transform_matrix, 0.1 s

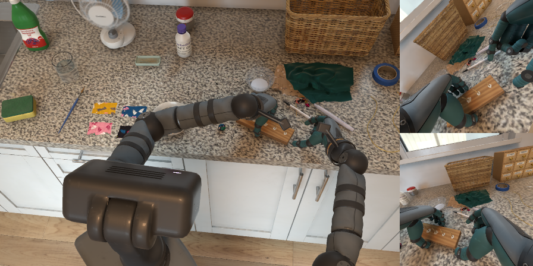R 592 105 51, -24 66 -71, 94 34 0, 42, tips 15 8 125, 15 86 125, 6 44 74, -10 40 66, -22 39 60. L 550 213 17, 0 1 -100, -94 -34 0, 61, tips 15 -8 125, 21 -85 126, 5 -84 125, -12 -85 122, -27 -85 109. Camera 31 -244 1015, 30 46 -84, 79 -61 -6
right matrix: -0.243 0.939 -0.243 0.592 0.666 0.344 0.662 0.105 0.706 -0.001 -0.709 0.051; gripper: 0.042; thumb: 0.015 0.008 0.125; index: 0.015 0.086 0.125; middle: 0.006 0.044 0.074; ring: -0.010 0.040 0.066; little: -0.022 0.039 0.060
left matrix: 0.341 -0.940 -0.002 0.550 -0.940 -0.341 0.005 0.213 -0.006 0.000 -1.000 0.017; gripper: 0.061; thumb: 0.015 -0.008 0.125; index: 0.021 -0.085 0.126; middle: 0.005 -0.084 0.125; ring: -0.012 -0.085 0.122; little: -0.027 -0.085 0.109

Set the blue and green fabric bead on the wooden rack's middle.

right matrix: -0.243 0.939 -0.243 0.589 0.665 0.344 0.663 0.104 0.706 -0.001 -0.708 0.052; thumb: 0.015 0.007 0.125; index: 0.015 0.087 0.126; little: -0.021 0.039 0.060
left matrix: 0.341 -0.940 -0.002 0.550 -0.940 -0.341 0.006 0.213 -0.006 0.000 -1.000 0.017; gripper: 0.063; thumb: 0.015 -0.007 0.125; index: 0.021 -0.086 0.126; ring: -0.012 -0.086 0.122; little: -0.027 -0.086 0.109
